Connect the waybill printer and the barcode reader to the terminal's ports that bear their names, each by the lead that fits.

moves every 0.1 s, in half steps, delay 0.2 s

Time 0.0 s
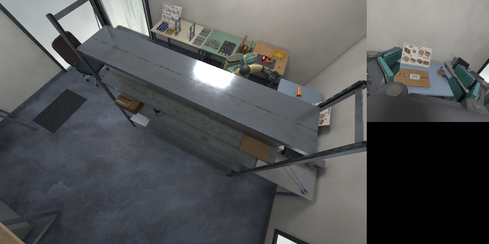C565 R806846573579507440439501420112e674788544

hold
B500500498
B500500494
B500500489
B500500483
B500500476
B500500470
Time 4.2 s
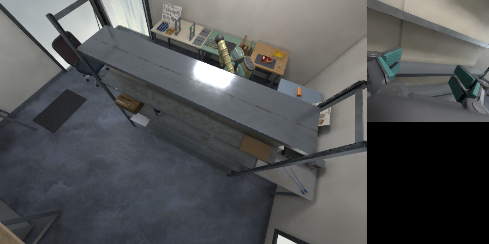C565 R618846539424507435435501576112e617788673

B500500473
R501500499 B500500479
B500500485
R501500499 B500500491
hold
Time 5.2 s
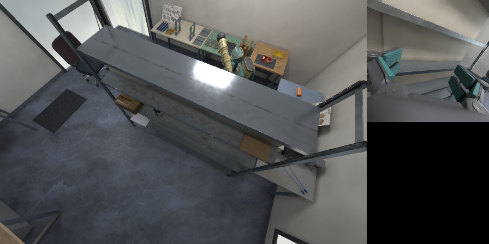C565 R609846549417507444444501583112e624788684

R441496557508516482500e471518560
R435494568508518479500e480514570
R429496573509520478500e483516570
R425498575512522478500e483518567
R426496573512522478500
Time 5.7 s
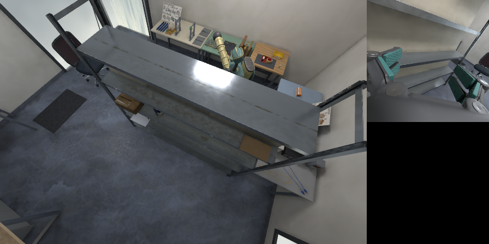C565 R595845563413522456456503590112e613793696

R432496571511520479500
R436496564509518481500
R454496548506514486500
R473498527503510492500
R488498511502506496500
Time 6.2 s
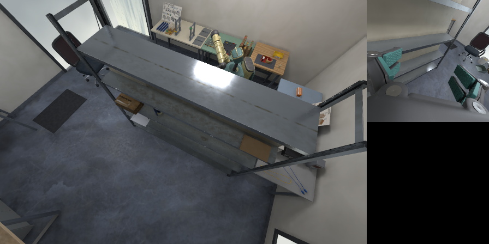C565 R576844582413543475472500596112e609799712

hold
hold
hold
R501500499
hold
R501500499 B501500499
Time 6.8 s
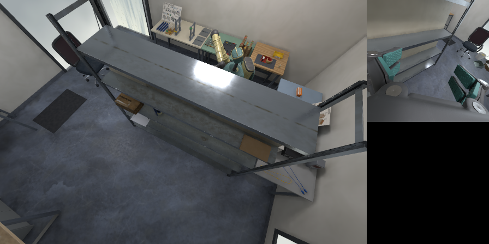C565 R573844584414546478476500597112e608800715

B504500498
B508500497
B512500496
B517500494
B521500492
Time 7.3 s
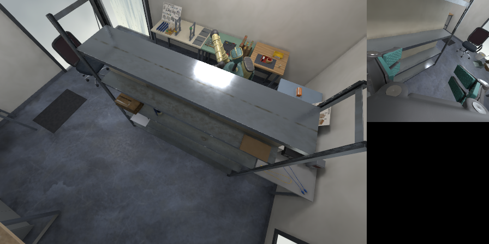C565 R571844585414546479476500597112e607799715

B525500491
B529500490
B534500488
B538500487
B541499486
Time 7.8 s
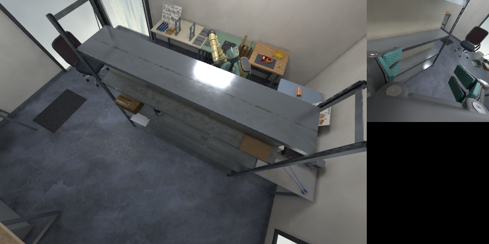C565 R556844589413545481479500598112e597799717

B545499484
B548499484
B551499484
B555499482
B558499481
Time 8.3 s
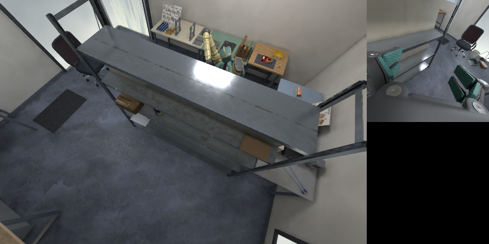C565 R530844597412546487485500599112e579799722

B561499480
B563499479
B565499478
B567499477
B569498476
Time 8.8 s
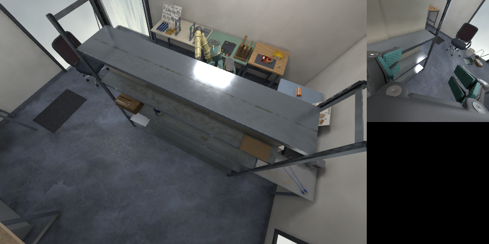C565 R495844610411546493493500600112e555799731

B571498475
B573498477
B574498477
B575498476
R501500501 B575498475
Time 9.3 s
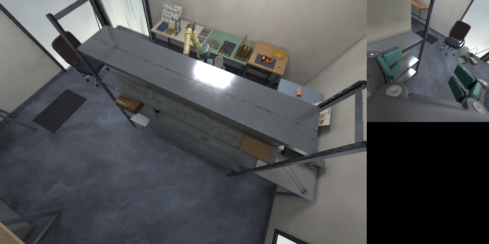C565 R456844629411546501502500600112e526799744

B576498475
B576498475
B576498475
B575498475
B575498476
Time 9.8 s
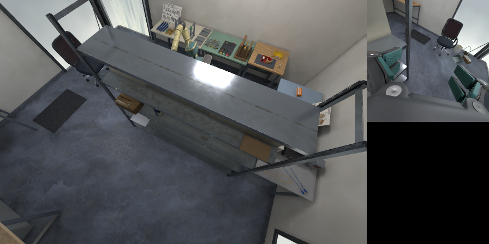C565 R415844653412546510512500599112e497799761

B574498476
B573498476
B572498477
B570498477
B568499478
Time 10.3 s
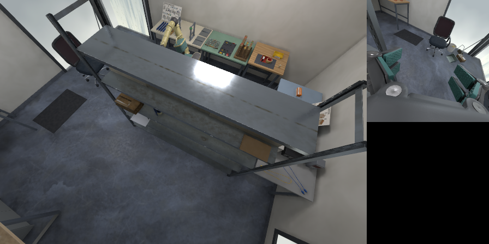C565 R378844680413546519521500598112e470800780

B566499479
B564499478
B562499478
B559499480
B556499481
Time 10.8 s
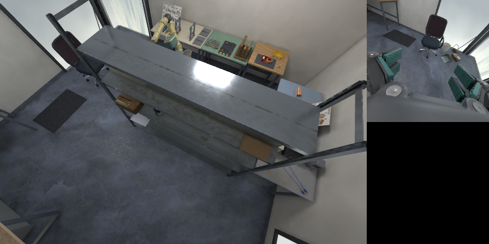C565 R347844707415546526529500596112e446799799

B553499482
B550499483
B547499484
R500500497 B543499486
B539499487
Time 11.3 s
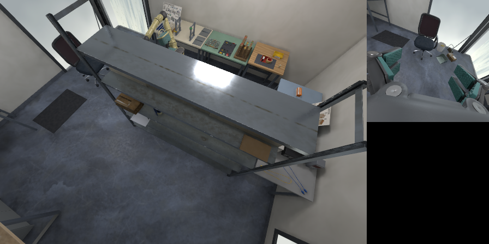C565 R324844731417546532536500593112e429799817

B536499489
B532499491
B527499492
R501498499 B523499493
B519500495
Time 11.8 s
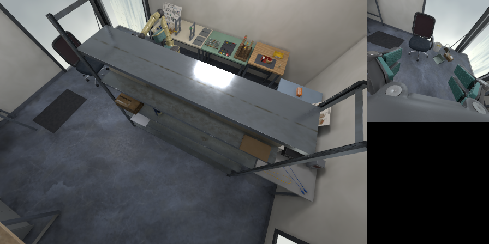C565 R309844749418546536540500592112e418799829

B515500496
B511500496
B506500497
hold
B503500500
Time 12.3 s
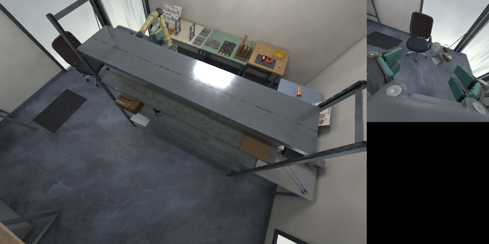C565 R303844756419546537541500591112e412799835

B506500502
B509500506
B513500510
B517500514
B521500518
